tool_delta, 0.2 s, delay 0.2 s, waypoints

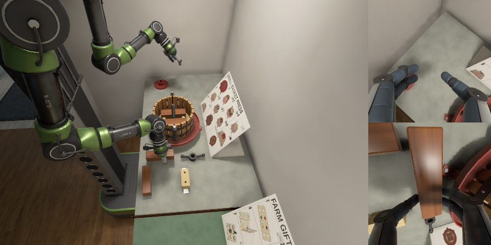R -85 872 497, 11 96 25, -10 -24 97, 36, tips 0 -27 144, 12 27 146, -12 27 146. L -41 709 1081, 33 90 28, 64 0 -76, 45, tips 0 31 145, 12 -30 147, -12 -30 146. Base. Camera 950, 1 78 63, 100 -1 0

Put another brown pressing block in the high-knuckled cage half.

R491516439501500500486t500532485i500472489m500472490 L500500500500500500499t500499500i500501500m500501500 B501500500
